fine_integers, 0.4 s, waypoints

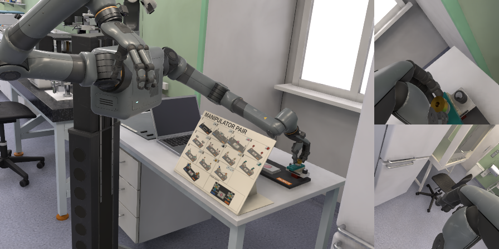R 338 -448 531, 0 0 -100, 98 -19 0, 96, tips 17 -13 122, 29 106 123, 6 107 125, -18 107 121. L 682 370 100, 0 0 -100, -51 -86 0, 23, tips 16 -26 123, 25 -66 124, 6 -66 125, -14 -43 56. Base. Camera 821 -1219 715, -37 88 -31, 91 41 7
33848,-44801,53063,-24187,-19972,-27,9600,1686,-1275,12192,2906,10600,12348,560,10703,12460,-1797,10682,12107,68228,36991,9966,-30268,8365,48,2334,1609,-2636,12314,2528,-6635,12445,560,-6604,12464,-1354,-4266,5631,0,0,0

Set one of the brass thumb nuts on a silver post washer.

33853,-44803,53060,-24186,-19971,-29,9600,1682,-1267,12195,2905,10593,12350,560,10697,12462,-1797,10676,12109,68212,36841,9846,-30279,8375,58,3170,1608,-2145,12307,2593,-7248,12447,560,-7279,12469,-1349,-4218,5827,-1,0,-4
